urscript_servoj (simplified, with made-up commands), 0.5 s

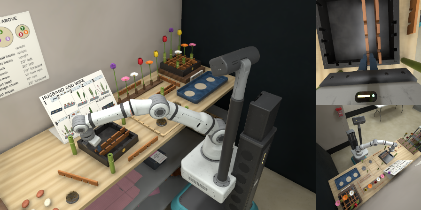R joints -54 50 52 -11 91 140, 476 505 60, 3 -29 -96, -100 -9 0, 7. Torso joints 296. Base. Camera -424 988 1034, 56 -59 -58, -74 -67 -2
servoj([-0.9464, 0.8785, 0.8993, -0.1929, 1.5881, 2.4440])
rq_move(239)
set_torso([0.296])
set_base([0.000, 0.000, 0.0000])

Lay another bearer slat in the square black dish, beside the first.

servoj([-0.9395, 0.8577, 0.9474, -0.1738, 1.5367, 2.4419])
rq_move(255)
